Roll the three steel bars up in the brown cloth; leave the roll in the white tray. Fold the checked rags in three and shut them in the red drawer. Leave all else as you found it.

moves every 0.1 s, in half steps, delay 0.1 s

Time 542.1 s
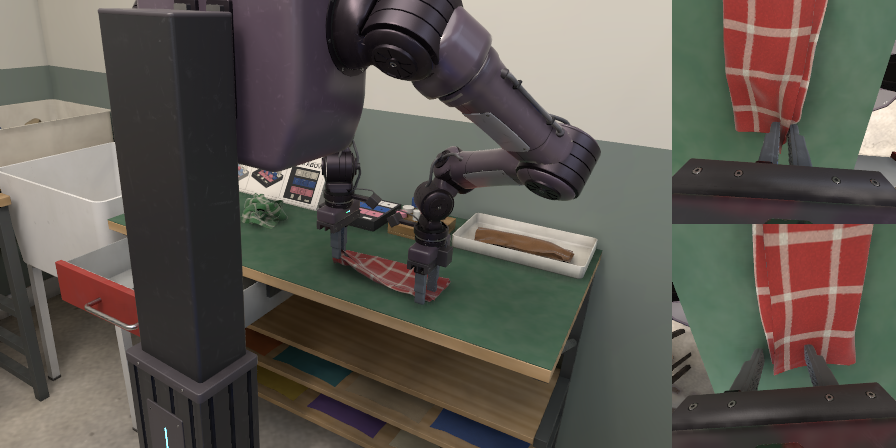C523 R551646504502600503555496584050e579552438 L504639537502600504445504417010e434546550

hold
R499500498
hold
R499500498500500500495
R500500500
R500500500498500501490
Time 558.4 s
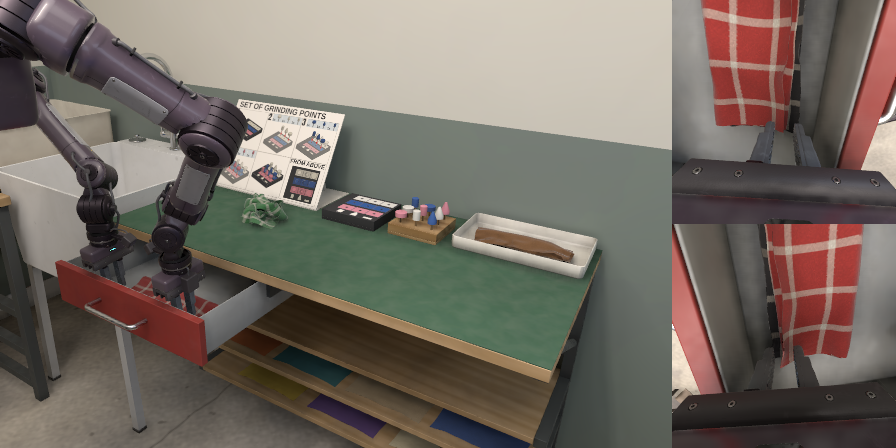C523 R418670516505600508553491584023e451551465 L366669547505600508447510416023e314551573

R499466494496500502500 L494470501497500504500
R502458499496500502500 L496460502496500502503
R503446505496500502500e515474504 L499448507495500503500
R504436509495500503503e517470507 L502438513495500503500
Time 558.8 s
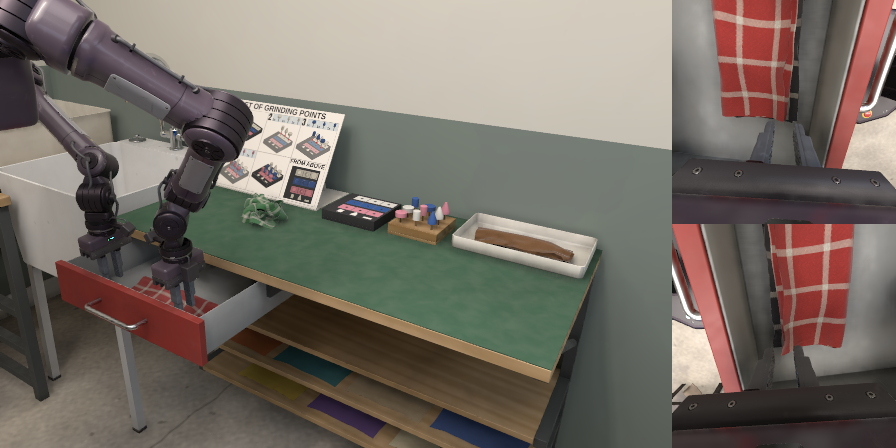C523 R418662515503600505553494585023e453548463 L365662548503600505447506415023e311548576

R507428514495500503500e517468507 L505426515496500502500
R506422517495500503504 L506422517497500504500
R508424516496500502500 L509424518496500504500
R507434514496500502500 L507434514
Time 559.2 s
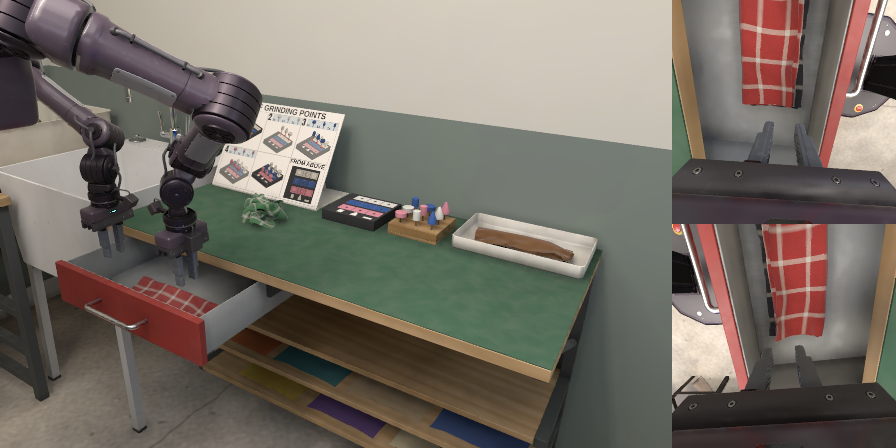C523 R420644519501600502553498585027e458539464 L367644552501600502447502415026e309538581

R505450511 L505452511498500501500
R503468505498500501500 L503470505498500501503e506480508
R501486502 L499484503
R500496500
